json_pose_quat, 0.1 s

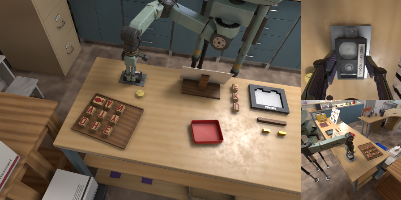R 613 -345 43, 0 -1 -100, -95 -30 0, 58. Base. Camera 1273 101 873, -53 -27 -80, -48 88 2
{"arm": {"position": [0.613, -0.345, 0.043], "rotation": [0.003, 0.807, -0.591, 0.001], "gripper": 0.058}, "base": [0.000, 0.000, 0.000]}

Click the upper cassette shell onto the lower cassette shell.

{"arm": {"position": [0.613, -0.345, 0.031], "gripper": 0.049}}
